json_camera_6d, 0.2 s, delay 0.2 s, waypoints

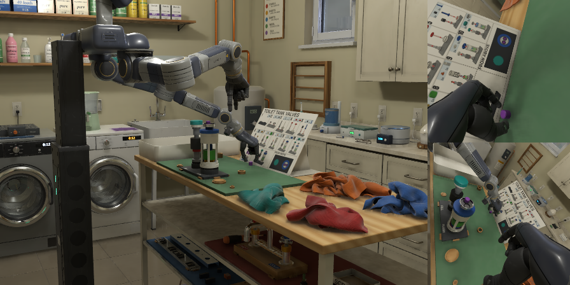R 74 -133 1801, 0 99 15, 30 -14 94, 46, tips 15 5 124, 15 89 126, 6 43 74, -10 40 66, -21 39 60. L 171 79 2233, 5 92 39, -98 -4 22, 15, tips 15 -26 125, 15 -69 126, 7 -43 74, -10 -40 66, -22 -39 59. Base. Camera 451, 0 -99 -15
{"right": {"position": [0.074, -0.133, 1.801], "rotation": [-0.953, -0.045, 0.300, 0.303, -0.141, 0.943], "gripper": 0.046, "thumb": [0.015, 0.005, 0.124], "index": [0.015, 0.089, 0.126], "middle": [0.006, 0.043, 0.074], "ring": [-0.010, 0.040, 0.066], "little": [-0.021, 0.039, 0.060]}, "left": {"position": [0.171, 0.079, 2.233], "rotation": [-0.213, 0.394, -0.894, -0.976, -0.037, 0.217], "gripper": 0.015, "thumb": [0.015, -0.026, 0.125], "index": [0.015, -0.069, 0.126], "middle": [0.007, -0.043, 0.074], "ring": [-0.010, -0.040, 0.066], "little": [-0.022, -0.039, 0.059]}, "base": [0.000, 0.000, 0.000]}

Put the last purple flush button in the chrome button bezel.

{"right": {"position": [0.074, -0.133, 1.800], "rotation": [-0.951, -0.046, 0.306, 0.310, -0.143, 0.940], "gripper": 0.047, "thumb": [0.015, 0.005, 0.124], "index": [0.016, 0.089, 0.126], "middle": [0.006, 0.043, 0.074], "ring": [-0.010, 0.040, 0.066], "little": [-0.022, 0.039, 0.059]}, "left": {"position": [0.172, 0.088, 2.234], "rotation": [-0.208, 0.398, -0.893, -0.977, -0.034, 0.212], "gripper": 0.013, "thumb": [0.015, -0.027, 0.124], "index": [0.015, -0.066, 0.125], "middle": [0.007, -0.043, 0.074], "ring": [-0.010, -0.040, 0.065], "little": [-0.021, -0.039, 0.059]}, "base": [0.000, 0.000, 0.000]}
